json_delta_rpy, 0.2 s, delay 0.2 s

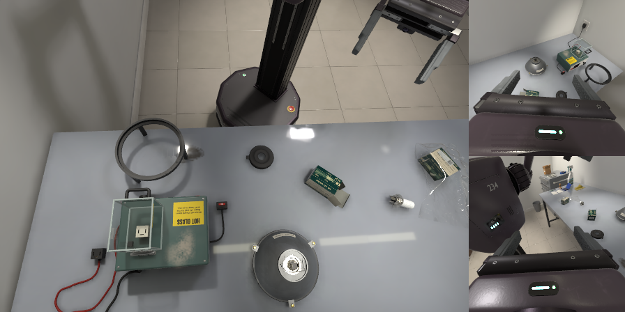R 362 -56 346, -47 84 -28, 88 46 -11, 110. L 370 428 408, 86 15 -49, 17 -99 0, 110. Camera 805 416 729, -32 -21 -92, -66 75 5

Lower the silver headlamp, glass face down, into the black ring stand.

{"right": {"position": {"x": 16.0, "y": 30.3, "z": -7.8}, "rotation": {"roll": -0.9, "pitch": -0.6, "yaw": -4.5}, "grip": 0.86}, "left": {"position": {"x": 27.9, "y": 10.2, "z": -7.9}, "rotation": {"roll": -0.6, "pitch": 2.1, "yaw": 2.0}}}
